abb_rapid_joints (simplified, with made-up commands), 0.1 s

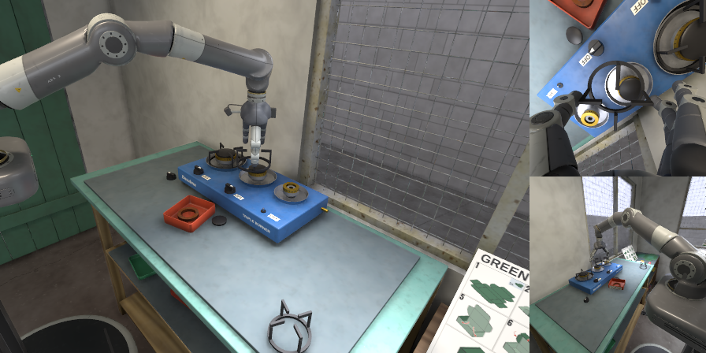R joints 16 58 7 49 -31 88 -92, 778 -157 1076, 0 1 -100, 56 83 1, 116, tips 0 -73 176, 30 98 175, 0 66 178, -30 96 175. Torso joints 867. Base. Camera 193 -949 1515, 55 68 -48, 79 -61 5
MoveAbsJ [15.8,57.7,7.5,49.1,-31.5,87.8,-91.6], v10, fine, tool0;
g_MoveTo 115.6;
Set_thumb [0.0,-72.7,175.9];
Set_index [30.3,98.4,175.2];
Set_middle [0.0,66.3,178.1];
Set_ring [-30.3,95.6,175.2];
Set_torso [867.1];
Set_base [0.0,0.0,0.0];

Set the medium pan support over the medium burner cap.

MoveAbsJ [13.2,64.1,6.6,37.5,-33.3,93.6,-93.2], v500, fine, tool0;
g_MoveTo 100.7;
Set_thumb [0.0,-58.6,177.4];
Set_index [30.3,98.0,175.4];
Set_middle [0.0,44.3,178.2];
Set_ring [-30.3,95.2,175.4];
